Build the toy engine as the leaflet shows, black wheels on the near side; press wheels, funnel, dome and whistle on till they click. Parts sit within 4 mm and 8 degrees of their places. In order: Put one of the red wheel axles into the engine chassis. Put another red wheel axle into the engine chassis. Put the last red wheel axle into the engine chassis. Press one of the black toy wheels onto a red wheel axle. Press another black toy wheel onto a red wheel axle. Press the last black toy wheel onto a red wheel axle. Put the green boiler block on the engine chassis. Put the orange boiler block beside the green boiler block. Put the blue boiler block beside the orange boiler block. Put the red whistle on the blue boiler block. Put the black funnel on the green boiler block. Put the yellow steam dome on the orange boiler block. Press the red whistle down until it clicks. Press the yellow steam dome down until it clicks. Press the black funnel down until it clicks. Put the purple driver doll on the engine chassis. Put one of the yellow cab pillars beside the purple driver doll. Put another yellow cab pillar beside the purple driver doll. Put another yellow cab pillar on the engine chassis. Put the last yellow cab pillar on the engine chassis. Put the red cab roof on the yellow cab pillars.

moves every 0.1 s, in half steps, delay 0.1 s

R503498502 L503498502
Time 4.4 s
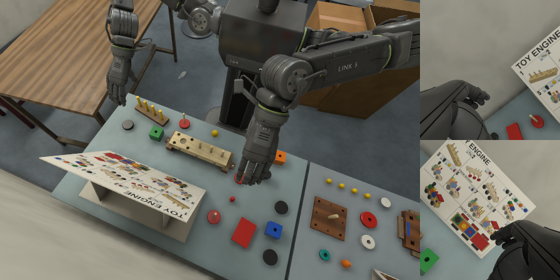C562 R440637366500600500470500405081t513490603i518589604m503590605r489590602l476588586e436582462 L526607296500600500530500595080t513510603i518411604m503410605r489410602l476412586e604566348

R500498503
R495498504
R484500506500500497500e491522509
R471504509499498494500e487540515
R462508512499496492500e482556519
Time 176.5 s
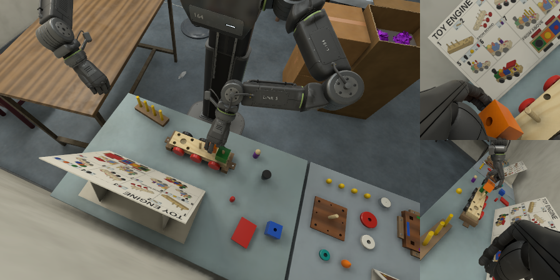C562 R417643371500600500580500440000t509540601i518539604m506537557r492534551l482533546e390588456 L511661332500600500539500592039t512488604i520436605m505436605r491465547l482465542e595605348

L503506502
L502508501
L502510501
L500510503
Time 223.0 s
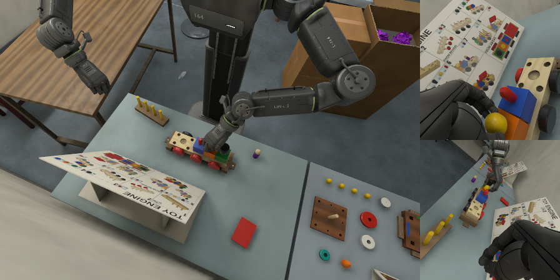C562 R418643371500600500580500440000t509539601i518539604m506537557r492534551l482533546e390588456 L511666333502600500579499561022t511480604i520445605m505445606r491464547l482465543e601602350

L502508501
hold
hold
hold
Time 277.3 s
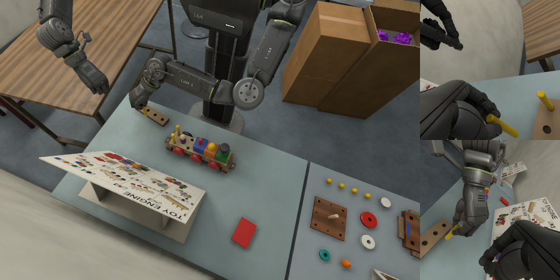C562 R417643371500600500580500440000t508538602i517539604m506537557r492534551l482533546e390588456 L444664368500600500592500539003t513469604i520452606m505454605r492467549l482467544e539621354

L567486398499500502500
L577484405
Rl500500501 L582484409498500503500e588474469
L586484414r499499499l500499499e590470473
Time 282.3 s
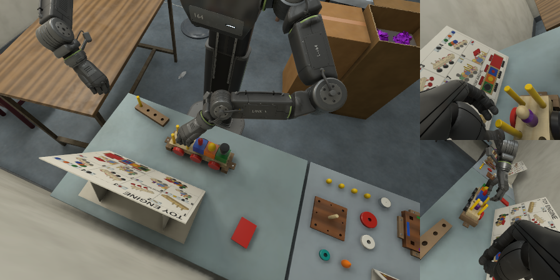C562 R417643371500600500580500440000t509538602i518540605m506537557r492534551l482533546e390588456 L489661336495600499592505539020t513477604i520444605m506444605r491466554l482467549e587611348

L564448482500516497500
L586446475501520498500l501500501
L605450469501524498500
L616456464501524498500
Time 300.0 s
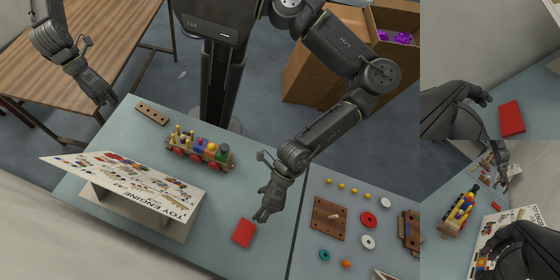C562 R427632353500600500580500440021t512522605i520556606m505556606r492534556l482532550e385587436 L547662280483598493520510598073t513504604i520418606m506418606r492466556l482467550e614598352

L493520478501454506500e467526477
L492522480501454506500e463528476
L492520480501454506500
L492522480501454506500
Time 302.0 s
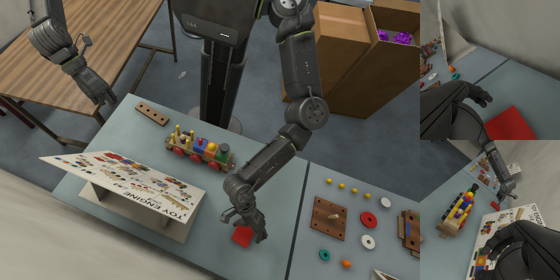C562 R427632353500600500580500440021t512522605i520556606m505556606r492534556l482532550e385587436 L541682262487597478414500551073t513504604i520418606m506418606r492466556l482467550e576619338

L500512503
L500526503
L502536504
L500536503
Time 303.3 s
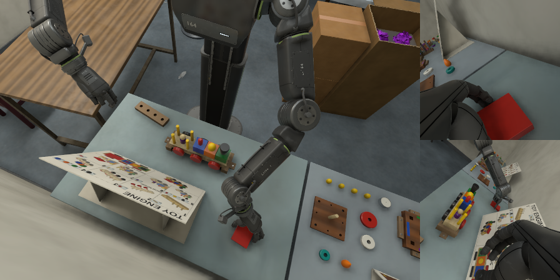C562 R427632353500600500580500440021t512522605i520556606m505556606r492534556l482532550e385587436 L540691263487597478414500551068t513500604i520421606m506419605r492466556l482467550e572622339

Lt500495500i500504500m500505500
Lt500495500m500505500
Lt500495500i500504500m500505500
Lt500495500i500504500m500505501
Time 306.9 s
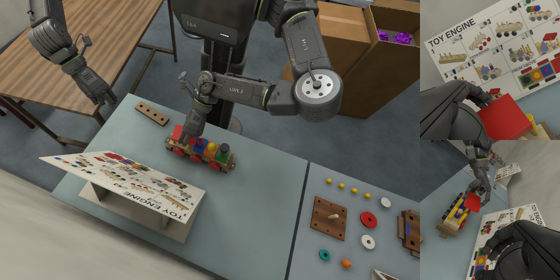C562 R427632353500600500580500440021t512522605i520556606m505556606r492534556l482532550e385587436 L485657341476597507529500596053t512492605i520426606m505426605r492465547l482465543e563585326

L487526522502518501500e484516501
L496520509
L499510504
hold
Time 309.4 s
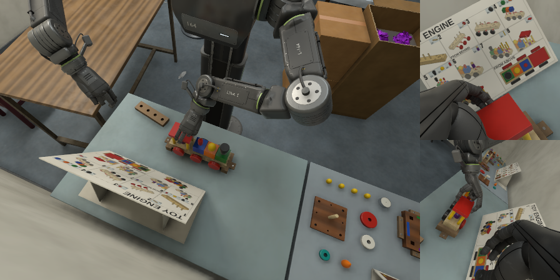C562 R427632353500600500580500440021t512522605i520556606m505556606r492534556l482532550e385587436 L484663344475596510537500593053t512492605i520426606m505426605r492465547l482465542e562589326

hold
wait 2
Rt500496500i500504500m500504500 Lt501489499i500505500m500506500
Rt500490500i500510500m500510500 Lt499500500i500501500m500501500
Rt500485500i500515500m500514500 Lt500501500i500499500m500499500
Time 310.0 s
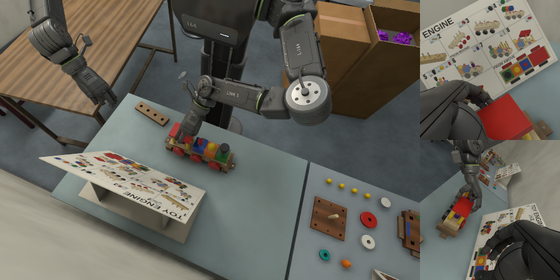C562 R427632353500600500580500440025t512521605i520558606m505558606r492534556l482532550e385587436 L484663344475596510537500593054t512493604i520426606m505426605r492465547l482465542e562590326

Rt500483500i500518500m500517500 Lt500501500i500498500m500498500
Rt500482499i500518499m500518499 Lt500501500i500497500m500498500
Rt500482498i500515499m500518499 Lt500502500i500497500m500497500
Rt500486498i499511499m500514499 Lt501506500i500496500m500496500r500500502l500501503
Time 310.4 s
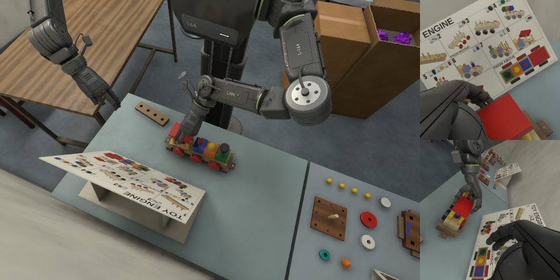C562 R427632353500600500580500440071t512498604i520581605m505582605r492534556l482532550e385587436 L484663344475596510537500593060t511495604i520423606m505423605r492465547l482465542e562590326

Ri500508499 Lt501505500m500498500r500501503l500501502
Li500499500r500502506l501502505
Rm500501500 Li500501500r500501505l500501502
Ll501502503
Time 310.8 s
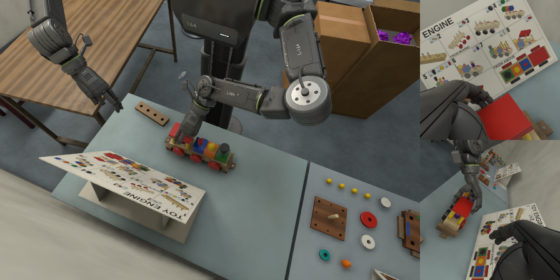C562 R427632353500600500580500440081t512490603i520589604m505590605r492534556l482532550e385587436 L484663344475596510537500593066t512500604i520421606m505421605r492466552l482467547e562590326

Lr500500502l501501502
Lr500500502l501501502
hold
L502494501t500501500i500499500m500499500l500500501
L502488501r500500501
L502480501
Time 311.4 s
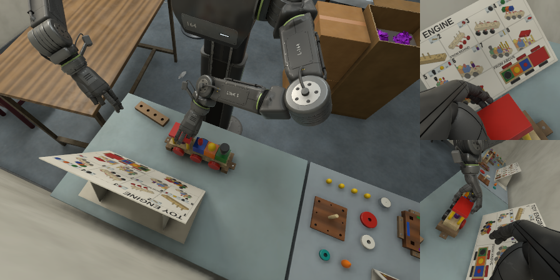C562 R427632353500600500580500440081t512490603i520589604m505590605r492534556l482532550e385587436 L484663344475596510537500593067t512501604i520421606m505421605r492466555l482468549e562590326

L502478501l500500501
L514476498498508499500t500506500i500494500m500494500
L533478492497518498500t500509499i500490499m500490500e540464502
L554478487493530495500
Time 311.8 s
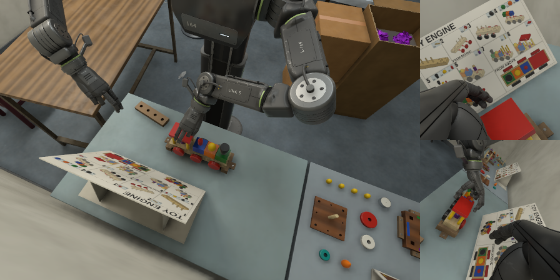C562 R427632353500600500580500440081t512490603i520589604m505590605r492534556l482532550e385587436 L485659344476597510540501592075t512505605i520416606m505417605r492466556l482468550e563587326

L565478485493538495500e597464515
L570478484493540495500e616482526
L572478482493542495500e624494536
L572478482492542494500e622498545
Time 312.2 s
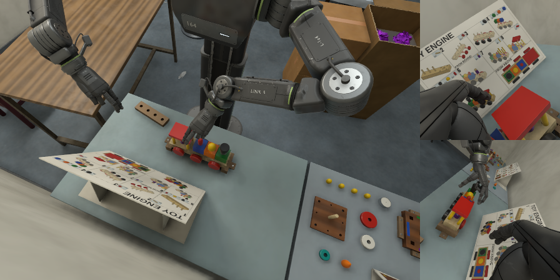C562 R427632353500600500580499440081t512490603i520589604m505590605r492534556l482532550e385587436 L496656341481598510559503580080t512510603i520413605m505411605r492466556l482468550e579581328

L572478482492542494500e612494553
Re500494497 L570478484492542494500e603490558
L570476484492542494500e594486562
Re501504496 L569478483492542494500e584490562
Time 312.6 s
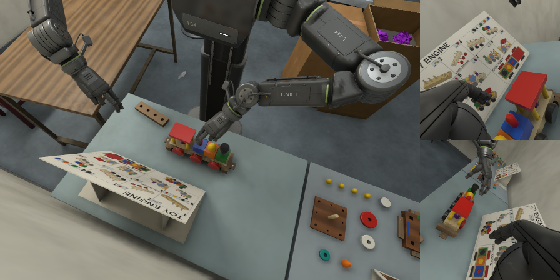C562 R427632353500600500580499440081t512490603i520589604m505590605r492534556l482532550e385586436 L510651337488599509580504559080t512510603i520413605m505410605r492466556l482468550e604580340

L569476483492542494500e571490563
L569478483492542494500e564500562
L569476483492542494500e556506562
L569478483492542494500e552512559
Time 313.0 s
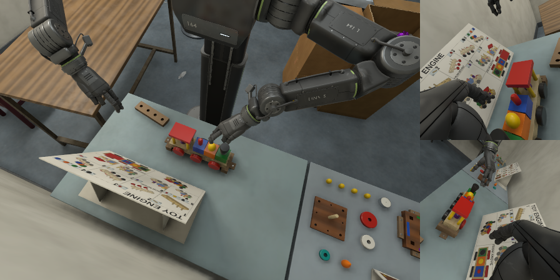C562 R427632353500600500580500440081t512490603i520589604m505590605r492534556l482532550e385587436 L523647333494600507593503537080t512510603i520413605m505410605r492466556l482468550e617579352

L568476484493542495500
L568478484493542495500
L566478486493542495500
L560480488493538495500
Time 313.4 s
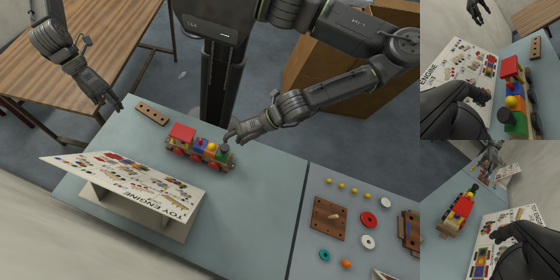C562 R427632353500600500580500440081t512490603i520589604m505590605r492534556l482532550e385587436 L535643330498600503599502513080t512510603i520413605m505410605r492466556l482468550e624581361

L550482491493532495500
L536488494495522497500
hold
hold
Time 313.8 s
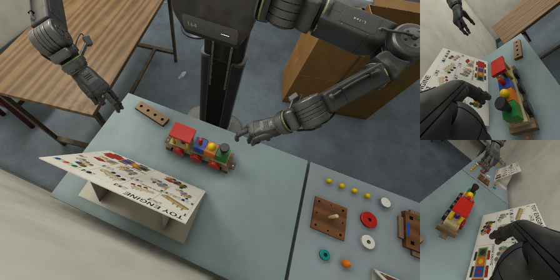C562 R427632353500600500580500440081t512490603i520589604m505590605r492534556l482532550e385587436 L542641328499600500600501498080t512510603i520413605m505410605r492466556l482468550e626582365

hold
L499498502500502500500
hold
hold
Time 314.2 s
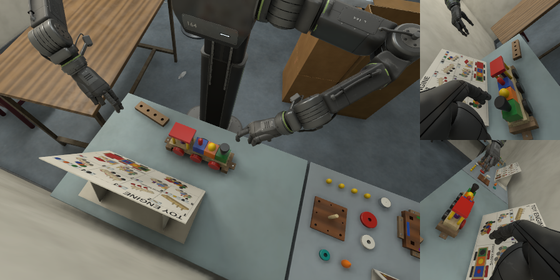C562 R427632353500600500580500440081t512490603i520589604m505590605r492534556l482532550e385587436 L542641328500600500600500496080t512510603i520413605m505410605r492466556l482468550e626582365

hold
hold
hold
hold
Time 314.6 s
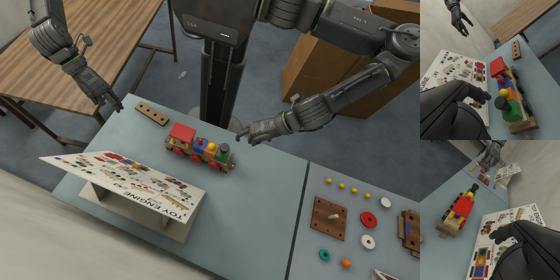C562 R427632353500600500580500440081t512490603i520589604m505590605r492534556l482532550e385587436 L542641328500600500600500496080t512510603i520413605m505410605r492466556l482468550e626582365

hold
hold
hold
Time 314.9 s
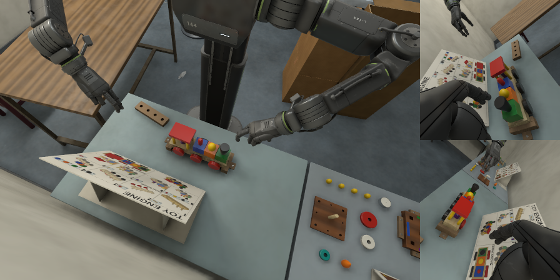C562 R427632353500600500580500440081t512490603i520589604m505590605r492534556l482532550e385587436 L542641328500600500600500496080t512510603i520413605m505410605r492466556l482468550e626582365

hold
hold
hold
hold
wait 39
done
